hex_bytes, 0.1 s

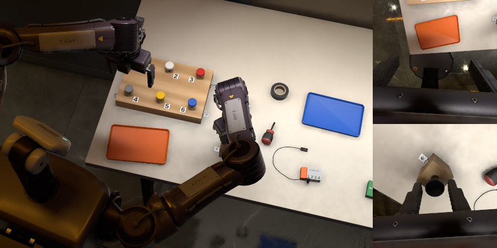R 168 1756 901, 0 100 0, 86 0 51, 40. L -132 1496 961, 0 100 0, 92 0 -39, 110. Camera 2667, 1 88 47, 100 -2 0

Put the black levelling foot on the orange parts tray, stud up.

7F67FD800801803AA7A35800800800800800800000
